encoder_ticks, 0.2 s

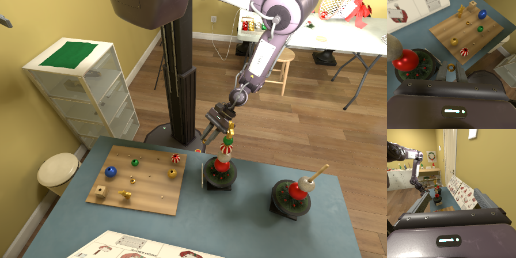R joints 68 49 -62 86 -45 58 -133, 528 -53 552, -17 98 -7, 98 17 10, 110. L joints 13 89 -119 106 60 1 -113, 185 420 148, 69 -16 -71, -22 -97 0, 20. Torso joints 899. Base. Camera 560 669 765, -49 -40 -78, -65 76 1
2820,2605,1338,3031,1540,2712,533,110,2193,3064,694,3250,2726,2057,760,20,899,0,0,2048

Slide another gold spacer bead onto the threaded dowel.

2820,2605,1338,3030,1540,2712,532,110,2166,3113,680,3236,2774,2076,836,18,899,0,0,2048
